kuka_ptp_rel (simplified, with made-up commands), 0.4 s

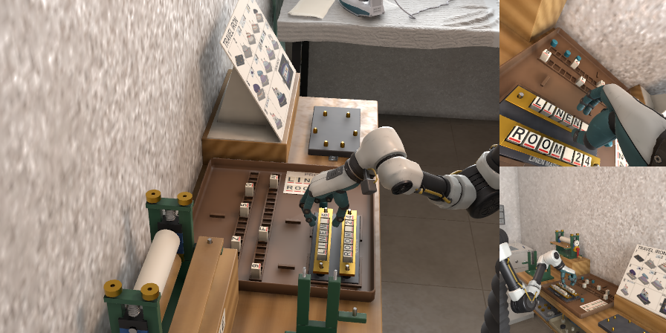R joints 5 18 121 -7 -96 36, 419 -363 929, -1 -6 -100, 81 -58 3, 34, tips 15 22 124, 24 71 125, 6 71 125, -10 42 59, -22 40 54. Torso joints 374. Base. Camera 1065 734 1874, -33 -77 -54, -92 40 -1

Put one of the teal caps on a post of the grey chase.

PTP_REL {A1 -4.68, A2 12.55, A3 0.95, A4 5.84, A5 -4.63, A6 21.35}
GRIP(34.9)
SET_index({index_x 0.0, index_y 0.9, index_z 0.0})
SET_middle({middle_x 0.1, middle_y 1.0, middle_z 0.0})
SET_ring({ring_x 0.1, ring_y -2.1, ring_z 3.3})
SET_little({little_x 0.7, little_y -0.9, little_z 3.1})
